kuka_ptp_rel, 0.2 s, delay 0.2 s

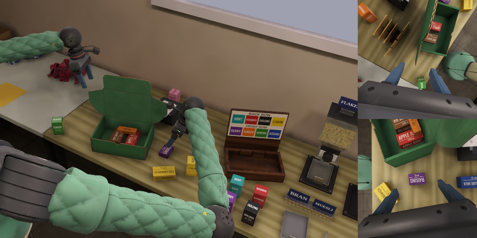R joints 37 47 -36 94 75 -85 -61, 800 -341 116, 7 38 -92, 100 -2 6, 101. L joints 73 35 -72 94 -99 87 -26, 842 81 269, 3 -23 -97, -99 -14 0, 64. Torso joints 749. Base. Camera -295 -667 1143, 75 21 -63, 31 -95 5

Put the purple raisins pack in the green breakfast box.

R: PTP_REL {A1 -0.22, A2 0.02, A3 0.27, A4 -0.35, A5 0.44, A6 0.08, A7 0.61}
